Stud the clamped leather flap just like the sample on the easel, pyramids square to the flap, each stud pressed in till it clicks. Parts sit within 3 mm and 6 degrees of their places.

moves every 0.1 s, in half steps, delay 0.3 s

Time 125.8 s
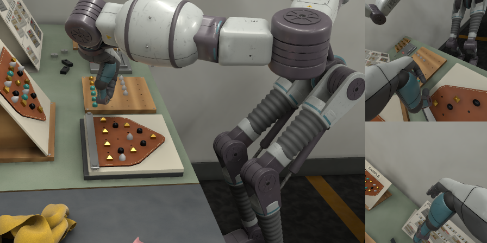C525 R400540629500600500409500459119t521486652i530630654m506630655e438562724 L458631554499600495490495401008t524462633i526422635m508445592e559569496

L481526539500528500500
L493526517500520500500
L499518503498510501500
L500510500
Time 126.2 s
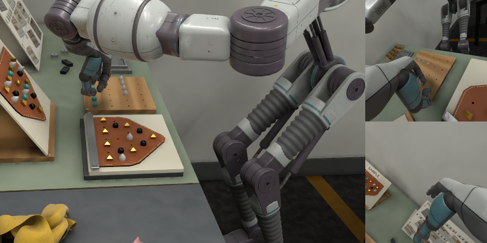C525 R399541629500600500409500459119t521486652i530630654m506630655e438562724 L450634569498600495467495406008t524462633i526422635m508445593e541572505

hold
hold
L500502500
L500502500
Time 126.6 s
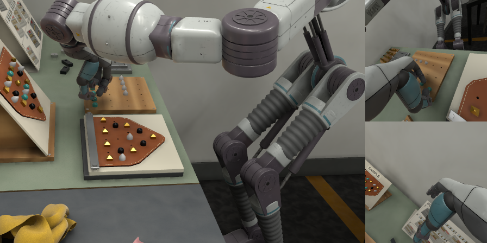C525 R400540629500600500409500459119t521486652i530630654m506630655e438562724 L449638570498600495461494408008t524462633i526422635m508445593e537574508

hold
hold
L500510500
L500520500
L502526499
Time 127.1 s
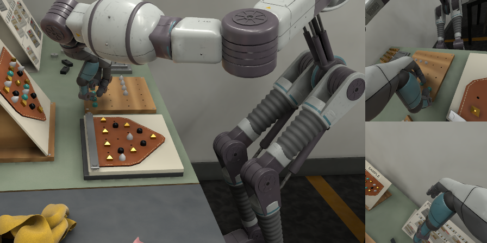C525 R400541629500600500409500459119t521486652i530630654m506630655e438562724 L449638570498600495461494408008t524462633i526422635m508445593e537574508

L500522500t500498500i500501500e501504502
L500514500t500495500i500505500
L500508500
Lt500496500i500505500
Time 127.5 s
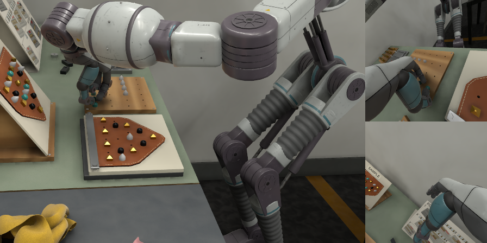C525 R400541629500600500409500459119t521486652i530630654m506630655e438562724 L450642570498600495461494408008t524462633i526422635m508445593e537575508

Lt500501500i500505500
Lt500502500i500505500
Li500505500
Lt500499499i500501499
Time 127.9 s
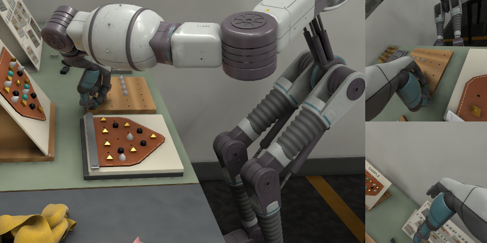C525 R400541629500600500409500459119t521486652i530630654m506630655e438562724 L449643570498600495461494408001t524458633i527427635m508445593e537576509

Lt501495498i501502498m500500498
Lm500500496
L500494500t501495499
L500484500i500503499m500500496
